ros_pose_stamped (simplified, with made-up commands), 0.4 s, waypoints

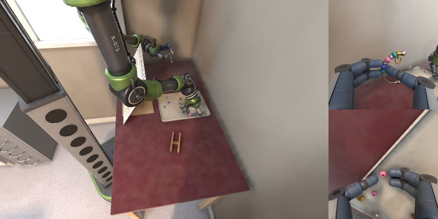R 458 -261 4, 1 -3 -100, -32 95 -3, 18, tips 0 -18 129, 12 17 131, -12 17 131. L 588 80 210, 60 -80 5, -78 -60 -20, 5, tips 0 12 128, 12 -11 130, -12 -10 130. Base. Camera -34 -595 732, 41 49 -77, 78 -62 2
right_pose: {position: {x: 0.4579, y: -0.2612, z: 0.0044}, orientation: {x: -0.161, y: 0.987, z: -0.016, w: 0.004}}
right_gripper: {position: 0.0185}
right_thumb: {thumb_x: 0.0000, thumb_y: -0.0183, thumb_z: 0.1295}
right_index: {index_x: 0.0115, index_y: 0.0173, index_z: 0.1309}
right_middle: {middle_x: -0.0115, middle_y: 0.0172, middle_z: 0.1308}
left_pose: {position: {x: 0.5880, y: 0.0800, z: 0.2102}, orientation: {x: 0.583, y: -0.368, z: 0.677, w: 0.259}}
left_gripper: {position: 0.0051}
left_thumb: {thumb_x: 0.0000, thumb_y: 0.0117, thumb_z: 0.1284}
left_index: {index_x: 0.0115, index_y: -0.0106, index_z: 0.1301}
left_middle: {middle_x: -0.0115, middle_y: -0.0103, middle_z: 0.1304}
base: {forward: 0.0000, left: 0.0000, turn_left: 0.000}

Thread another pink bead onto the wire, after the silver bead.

right_pose: {position: {x: 0.4577, y: -0.2608, z: 0.0029}, orientation: {x: -0.161, y: 0.987, z: -0.015, w: 0.004}}
right_gripper: {position: 0.0083}
right_thumb: {thumb_x: 0.0000, thumb_y: -0.0134, thumb_z: 0.1294}
right_index: {index_x: 0.0115, index_y: 0.0123, index_z: 0.1309}
right_middle: {middle_x: -0.0115, middle_y: 0.0122, middle_z: 0.1308}
left_pose: {position: {x: 0.5879, y: 0.0799, z: 0.2102}, orientation: {x: 0.583, y: -0.367, z: 0.677, w: 0.259}}
left_gripper: {position: 0.0000}
left_thumb: {thumb_x: 0.0000, thumb_y: 0.0077, thumb_z: 0.1265}
left_index: {index_x: 0.0115, index_y: -0.0068, index_z: 0.1281}
left_middle: {middle_x: -0.0115, middle_y: -0.0057, middle_z: 0.1282}
